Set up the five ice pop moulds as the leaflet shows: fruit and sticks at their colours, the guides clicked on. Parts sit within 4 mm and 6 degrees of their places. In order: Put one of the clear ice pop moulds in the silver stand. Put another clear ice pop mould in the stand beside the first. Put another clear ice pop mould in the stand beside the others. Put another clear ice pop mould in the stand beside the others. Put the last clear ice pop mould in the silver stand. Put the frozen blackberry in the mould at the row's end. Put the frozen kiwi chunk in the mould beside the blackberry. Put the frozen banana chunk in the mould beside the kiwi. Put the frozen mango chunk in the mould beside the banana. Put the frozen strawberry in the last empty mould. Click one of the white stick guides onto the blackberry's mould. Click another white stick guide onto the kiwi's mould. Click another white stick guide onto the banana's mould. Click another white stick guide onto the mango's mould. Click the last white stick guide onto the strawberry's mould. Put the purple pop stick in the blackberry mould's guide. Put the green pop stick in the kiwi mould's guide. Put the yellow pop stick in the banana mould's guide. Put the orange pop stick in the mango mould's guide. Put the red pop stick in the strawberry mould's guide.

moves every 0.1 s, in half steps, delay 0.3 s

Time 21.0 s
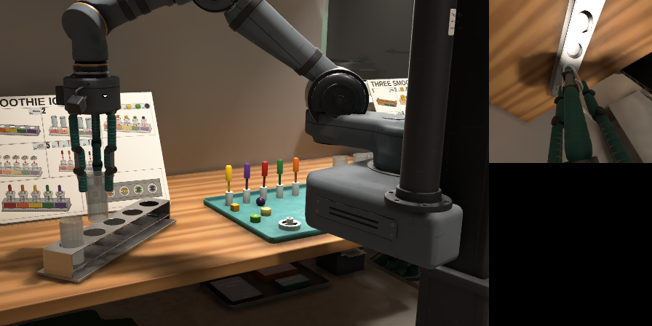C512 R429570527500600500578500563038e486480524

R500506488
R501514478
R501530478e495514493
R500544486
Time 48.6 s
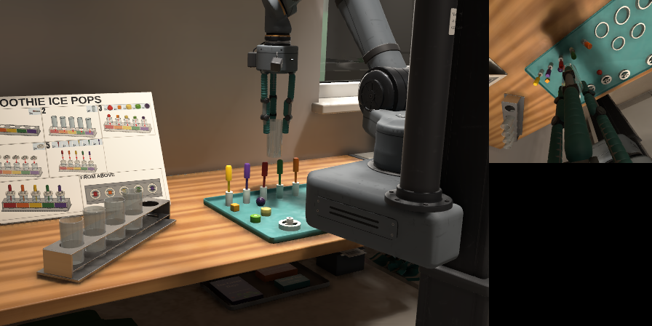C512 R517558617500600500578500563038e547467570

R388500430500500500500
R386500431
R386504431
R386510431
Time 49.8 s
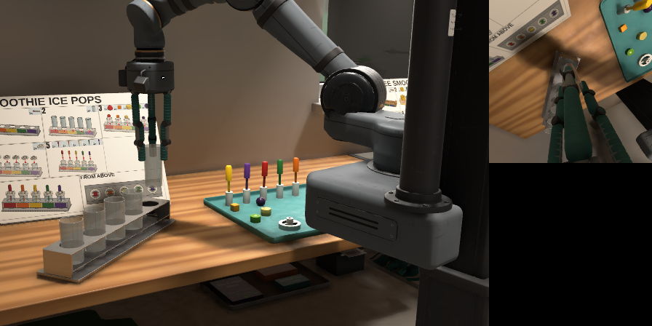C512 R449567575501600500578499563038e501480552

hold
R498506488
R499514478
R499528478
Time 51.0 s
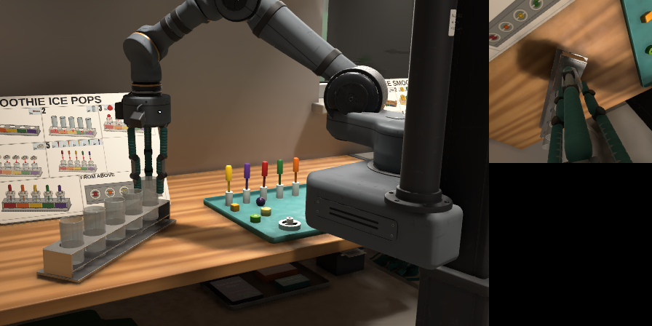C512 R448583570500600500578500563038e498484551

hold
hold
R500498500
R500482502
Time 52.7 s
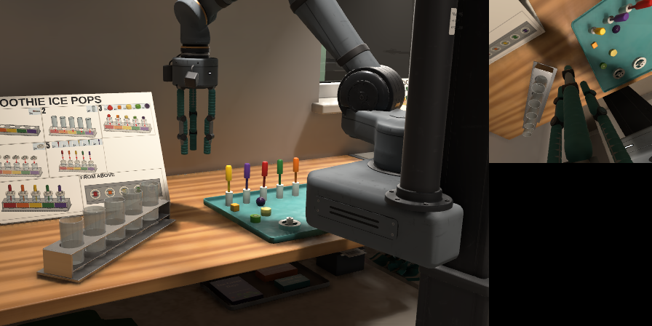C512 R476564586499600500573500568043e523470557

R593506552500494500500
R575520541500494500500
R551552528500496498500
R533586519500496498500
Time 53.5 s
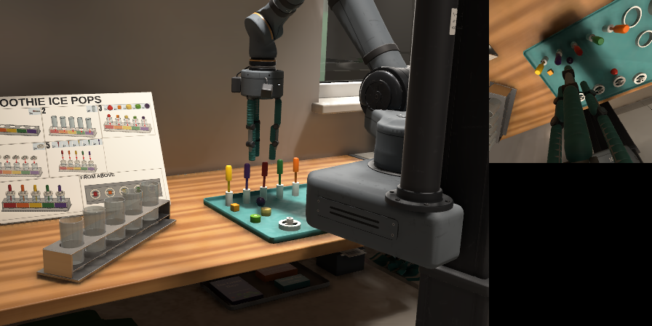C512 R511574606500600500566500575043e543469569

R498522500
hold
R500500498500500500500
hold
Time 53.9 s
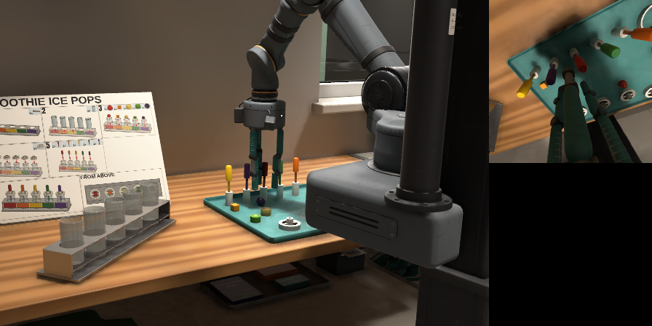C512 R512591607500600500566500575043e539476575

R500502500
R497516507
R493532509
R495540507
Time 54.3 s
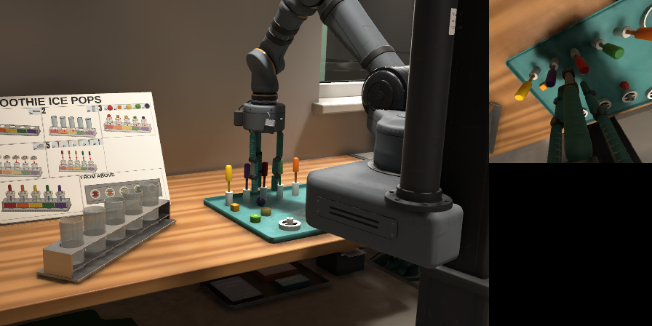C512 R512591607500600500566500575043e539476575

R498536502500500500477
R500522500
hold
hold
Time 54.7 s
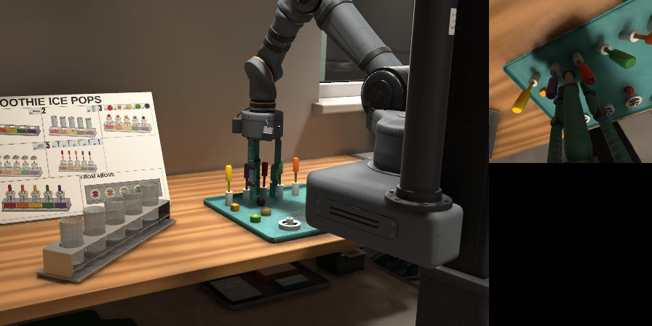C512 R511596608500600500566500575043e536480578

hold
hold
R500496500
R500480500
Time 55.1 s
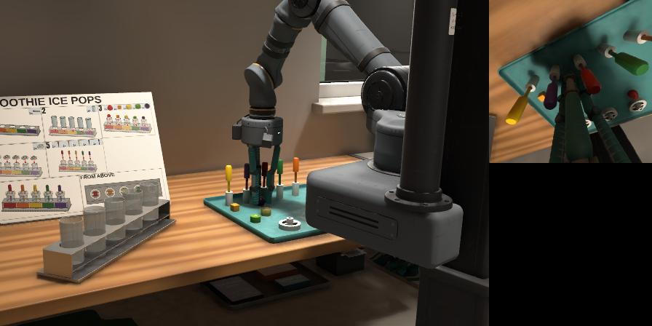C512 R511600609500600500566500575023e536482579

R500458500
R498426500e526466472
R496402499
R493384493
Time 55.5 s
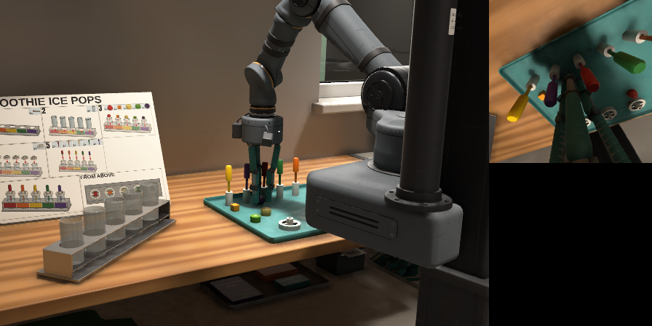C512 R511598608500600500566500575022e536481579

R488382486
R478402477
R468430465
R451466445
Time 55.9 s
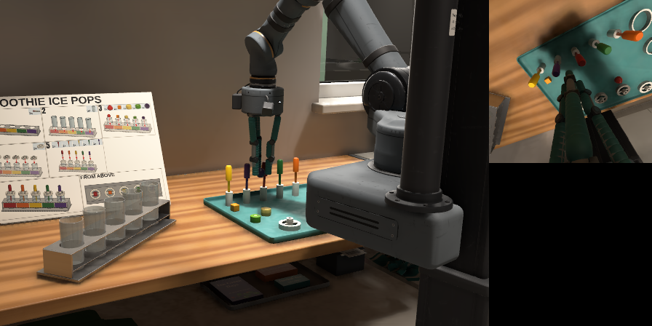C512 R511578608500600500566500575022e542471571

R434496425
R421510411
R416510406
R416510402
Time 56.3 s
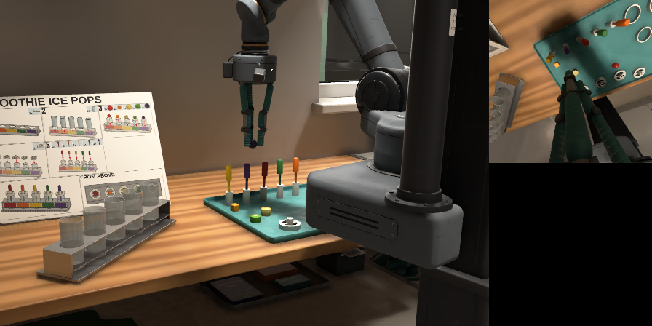C512 R506563602500600501566500575022e542465562

R416512402
R416512404
R414510404
R414510404
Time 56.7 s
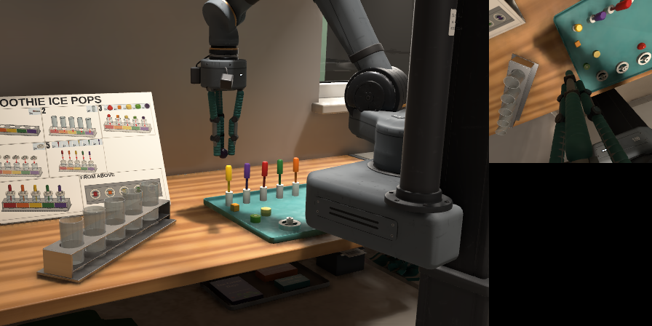C512 R486565579500600500566500575022e532465553

R416512404
R416512404
R416510404e434526454
R416510404e434530452
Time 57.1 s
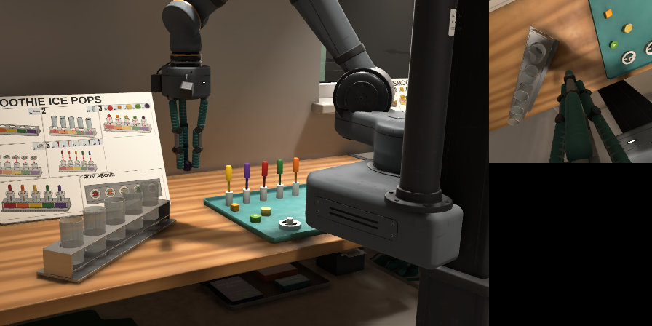C512 R468567558500600500566500575022e518467544

R416510404e429534448
R414512404
R414512404
R421512409
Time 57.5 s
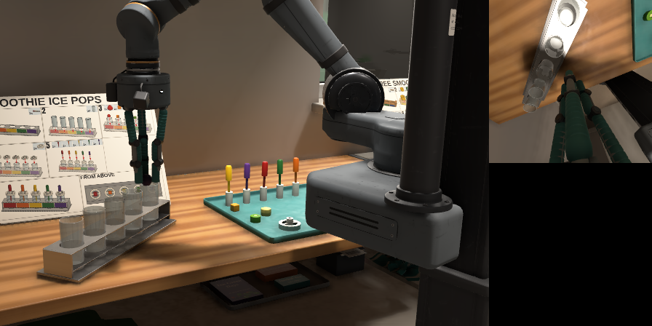C512 R452569539501600500566500575022e503472533

R431510422
R449514445500498502500
R469516468
R486512488
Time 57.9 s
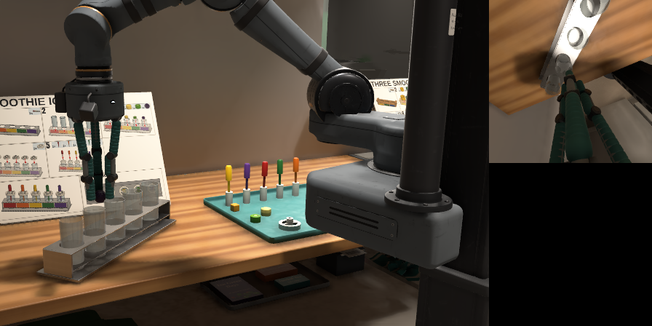C512 R432572516501600500566500575022e487481519

hold
R500498500
hold
R500502500
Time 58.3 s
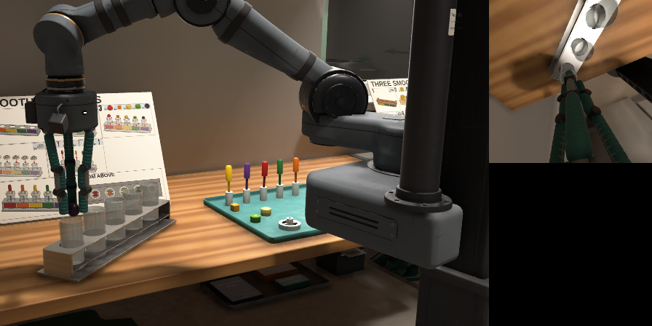C512 R424575507501600500565500576022e480486513

R498508498
R495514497
R495512497
R498508500500500500510
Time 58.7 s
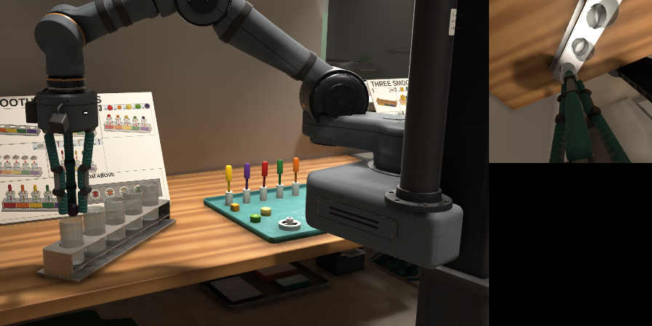C512 R424575507500600500565500576022e480486513

hold
R500502500
hold
R500498500
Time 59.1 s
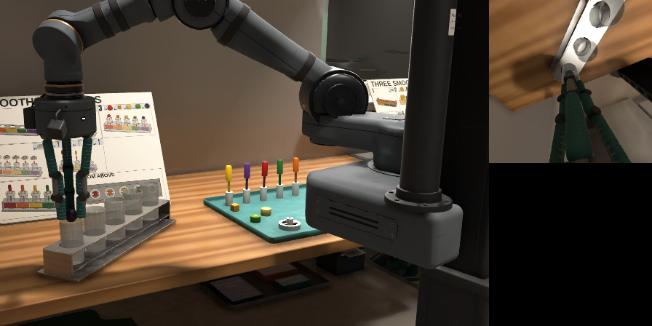C512 R423577507500600500565500576024e479488513

R507482505
R516468514500500500510
R542466536
R570474558
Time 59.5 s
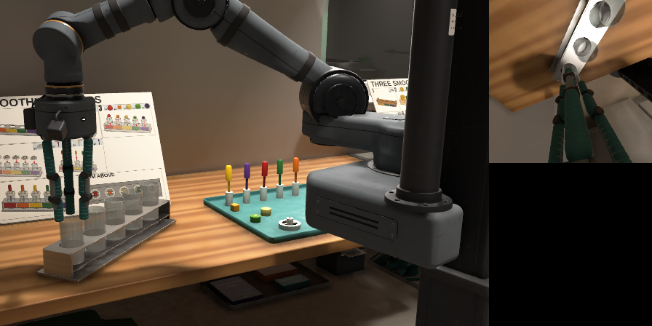C512 R423577507500600500565500576032e479488513

R588492573
R597508578
R598520580500502498500
R598526580
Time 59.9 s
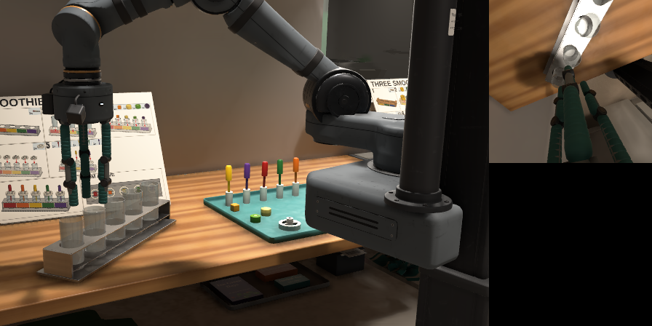C512 R432571514499600500565500576042e488480518

R598528580
R600528580
R600526580
R598526580
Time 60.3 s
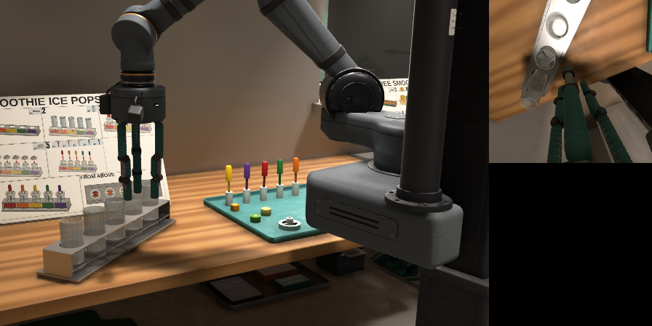C512 R453575531499600500566501575042e504472531

R597528578e560498549
R597530578
R598530580
R595528578
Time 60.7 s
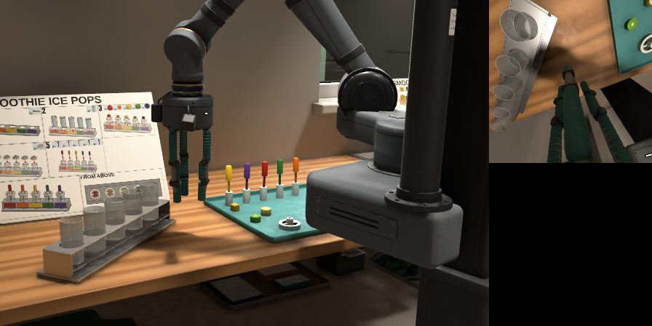C512 R474581549499600500566501575042e518468541

R588528571
R579528563500502500500
R556524548
R537520531
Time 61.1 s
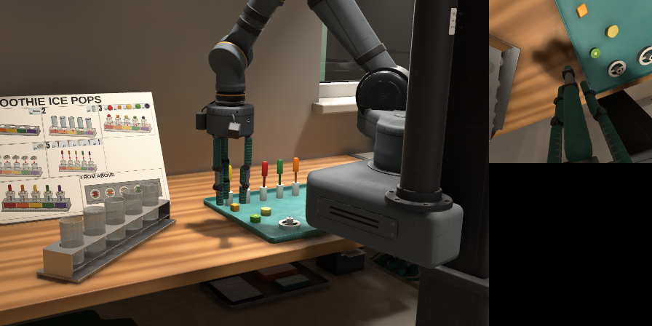C512 R495588567500600500566500575042e530469552

R516510514
hold
hold
hold
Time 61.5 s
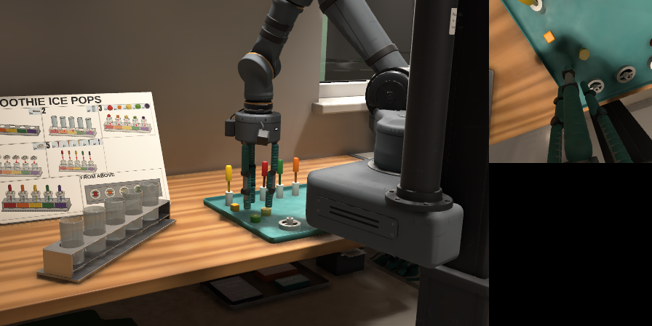C512 R507592577499600499566501575042e536470560

R496514499500500500494
R491528497
R491532497
R496526499502500500485
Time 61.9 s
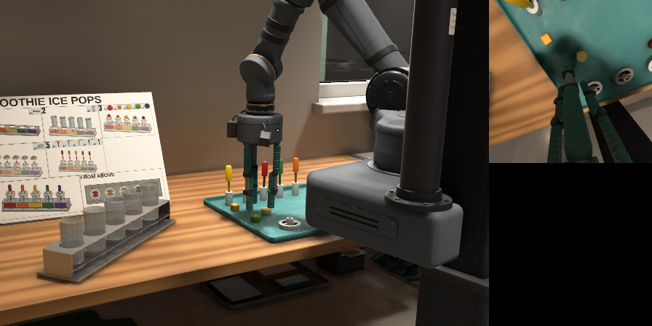C512 R509593578500600500566500575042e536470560

R500516500
hold
hold
R500496500
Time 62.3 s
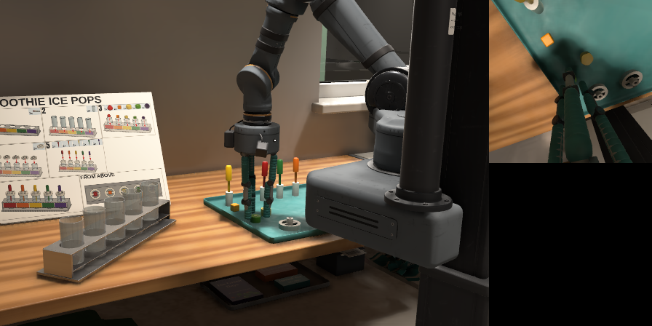C512 R507599578500600500566500575033e531474562

R498480498
R491458495
R473434482
R450422465
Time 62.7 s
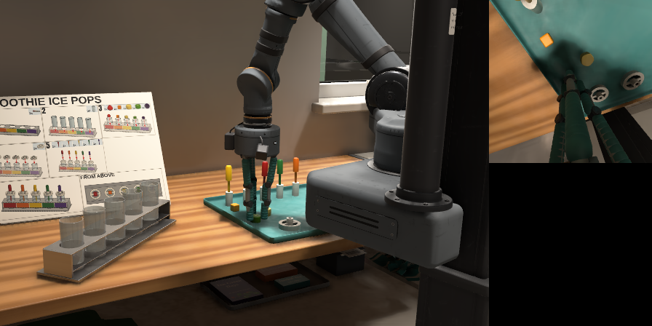C512 R507600578500600500566500575023e531474562

R423430447
R405444436
R394460432
R392472428
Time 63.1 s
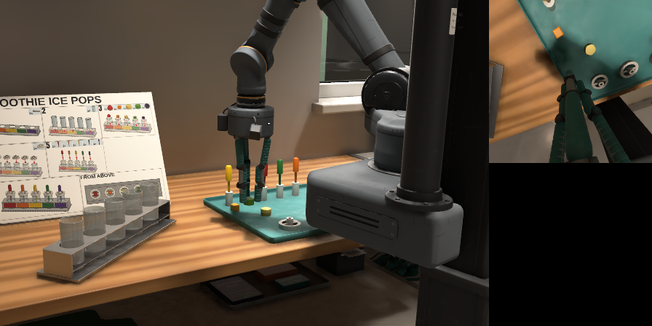C512 R502587574499600501566500575023e534467555

R389480424
R389482422
R389484424
R389484426
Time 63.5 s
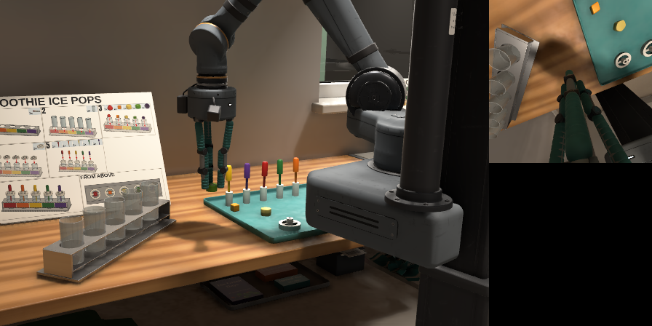C512 R480577559500600501566500575023e524466546

R391486426
R391488426
R396496429e424546455
R408504440500498502500
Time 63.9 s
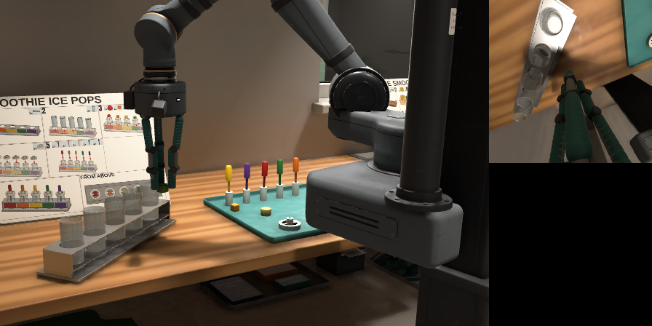C512 R456573542501600500567499575023e507471536

R437514457
R462520476
R484514490
hold
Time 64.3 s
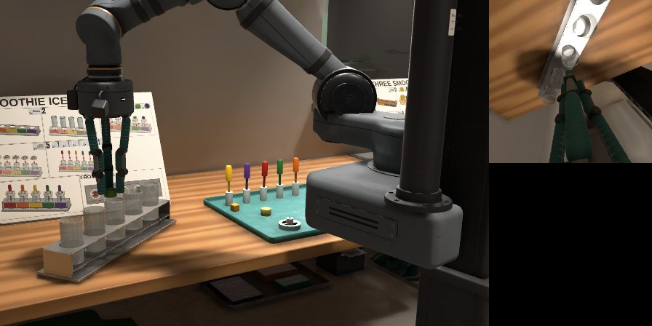C512 R436572528501600500566499575023e489481526

hold
R500500500
R500502500
R500510498
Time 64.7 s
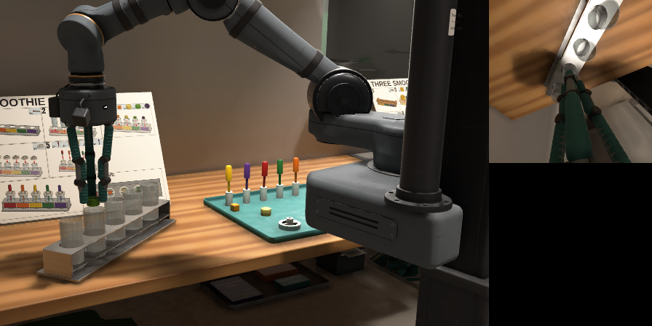C512 R429575523500600500566499575023e485484523

R501518496
R501516496
R500510498500500500509
R500504500
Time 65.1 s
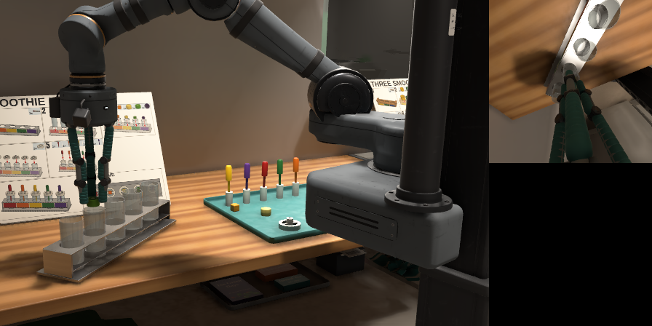C512 R429575523500600500566500575023e485484523

hold
hold
R502496500
R507482503
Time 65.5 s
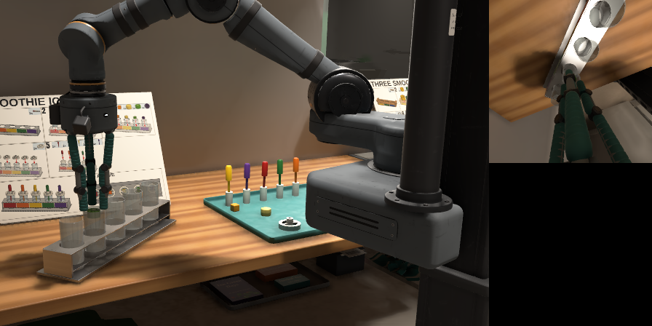C512 R429578522500600500566500575029e485485523

R514470512500500500510
R539468532500502500500
R569476554
R588492571498504500500
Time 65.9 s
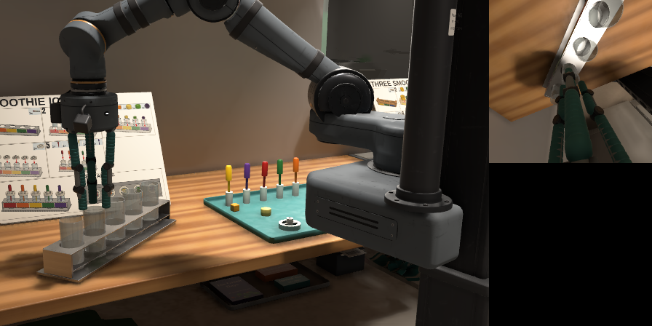C512 R430577522500600500566500575032e486484523

R597508576498506498500
R599520576500506498500
R597526574500506498500
R597530576500508498500
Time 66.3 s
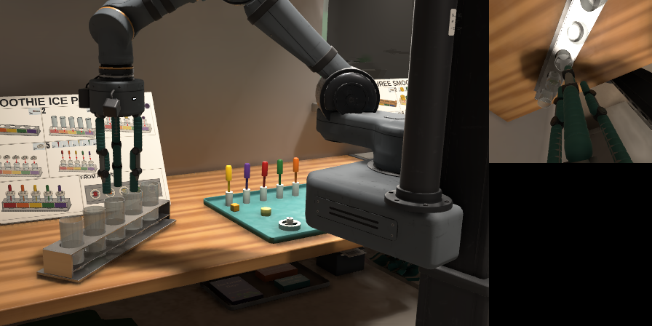C512 R443572533499600500567501574042e498476531

R597530576500508498500
R597530574500506498500
R597528574500506498500
R597530574500508500500
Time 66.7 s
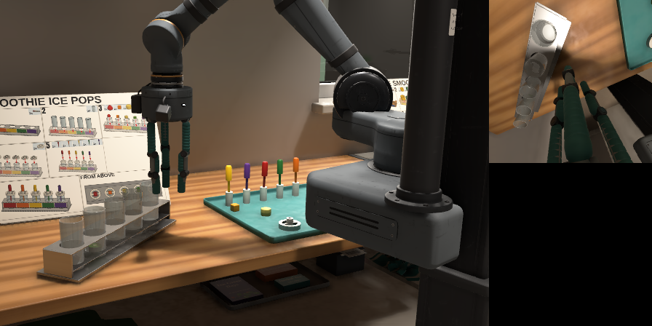C512 R464577550499600500571500570042e512471541

R597530576500508500500
R597530576500506498500
R597528574502506498500
R590528569502506500500e553512544
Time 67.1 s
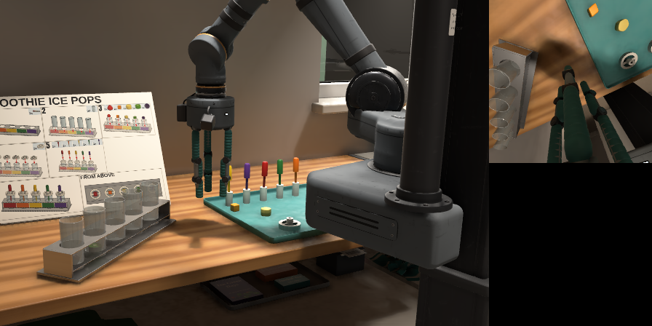C512 R485584567499600500574501567042e524469551

R578524561500504500500
R558516546
R537512529
R516506512502502498500
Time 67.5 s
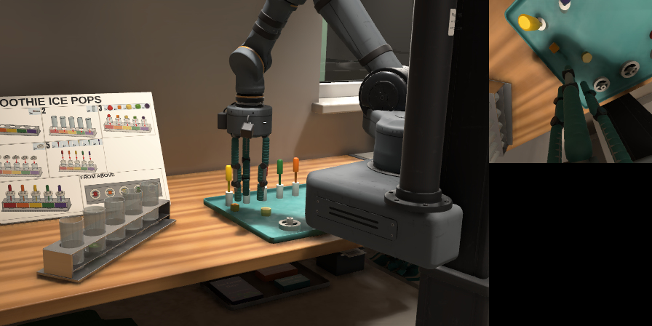C512 R505590583500600500577500563042e535471562

hold
hold
R498514500
R498526500
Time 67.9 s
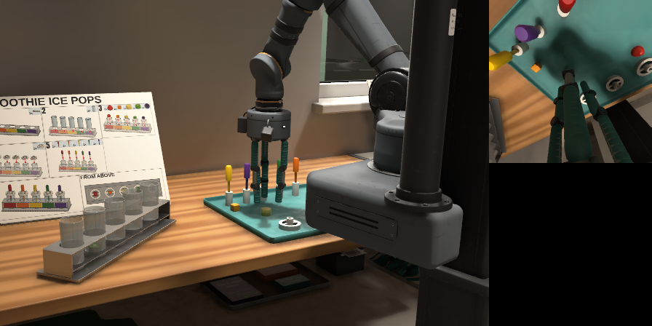C512 R514593590500600500578500562042e540472567

R498532500
R498528500500500502479
R500516500
R502504500500500500500
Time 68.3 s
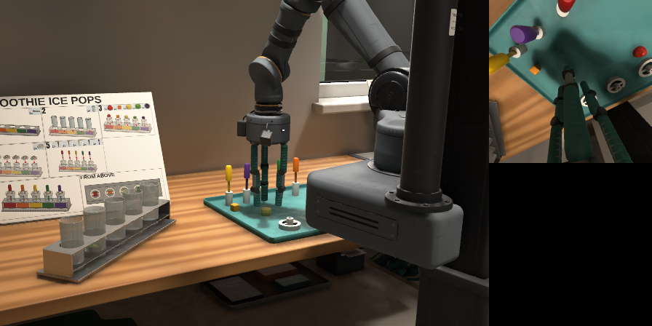C512 R514595590500600500578500562042e539474568

hold
hold
hold
hold
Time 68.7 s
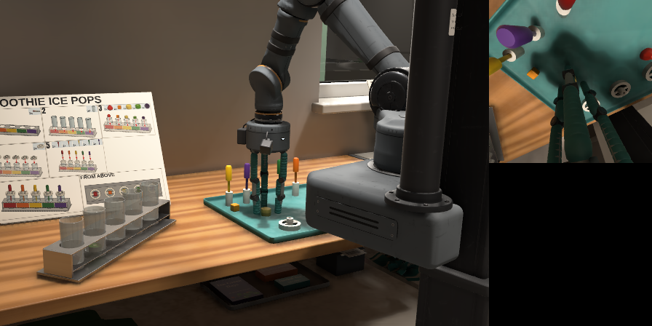C512 R514600590500600500578500562042e537476570

hold
R500496500
R498480498
R493460495
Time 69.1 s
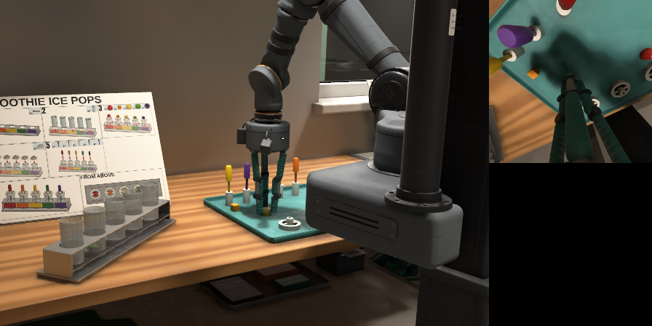C512 R514600590500600500578500562024e537476570

R473438482
R450422467
R424428451
R406444440
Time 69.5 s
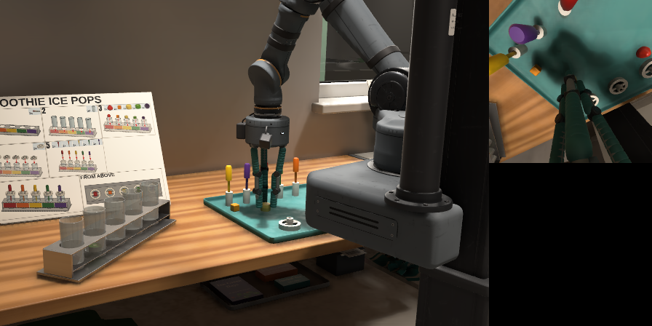C512 R513595590500600500578500562023e539473567

R392460434
R390472430
R390478428
R390482430
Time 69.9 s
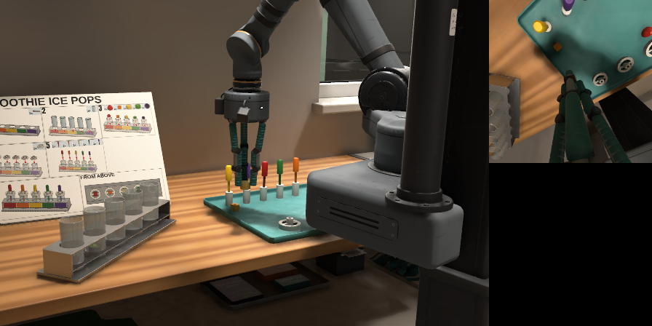C512 R498580580500600500578500562023e535467557

R390484430
R390484428
R388486429
R390490430
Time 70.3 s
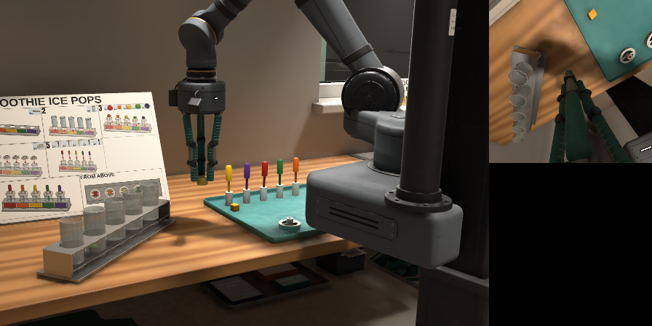C512 R475574565500600500579500562023e520468548

R397496435
R410504443
R435514460500498502500e452536477
R462520478
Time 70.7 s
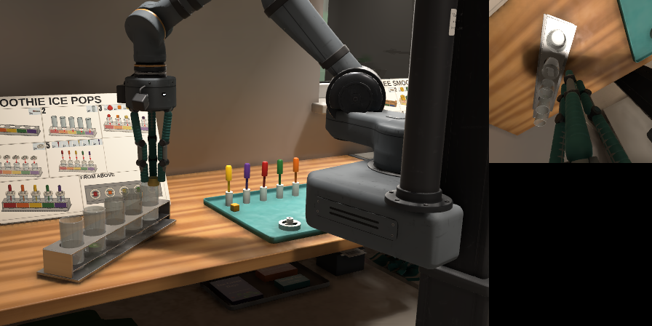C512 R451571549501600500579500562023e503474539

R485514494
hold
hold
hold
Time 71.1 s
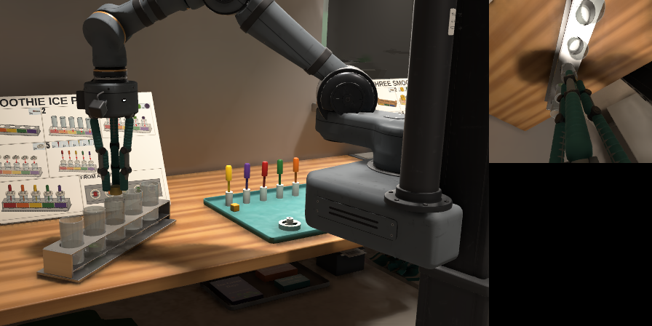C512 R436574539501600500578499562023e491482533

R502510498
R503520495
R503518495
R500510498500500500509
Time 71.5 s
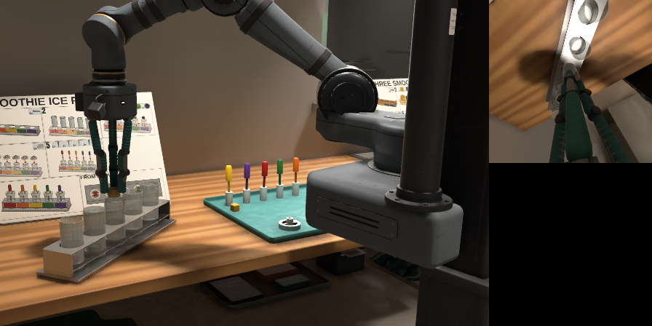C512 R435574539500600500578500562023e491482533

hold
hold
hold
R500496502
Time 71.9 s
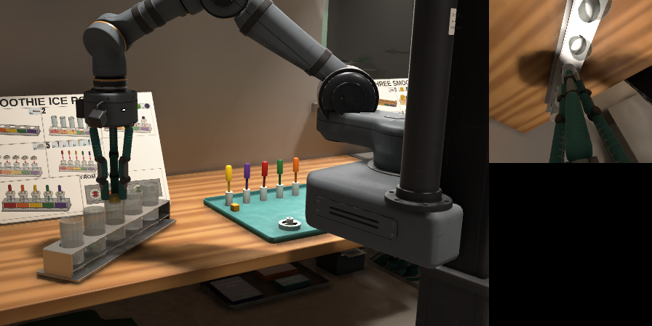C512 R436578538500600500578500562024e490483533

R505482505
R514466512500500500511
R540462536500494500500
R566472562500484500500
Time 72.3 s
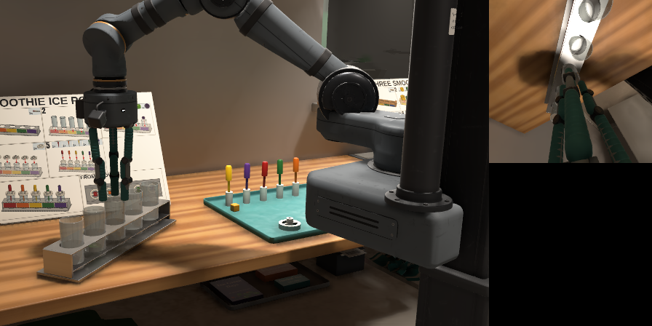C512 R436578538500600500578500562032e490483533

R584492582500476500500
R593512589500468500500
R593528589500462498500
R593534587498460498500
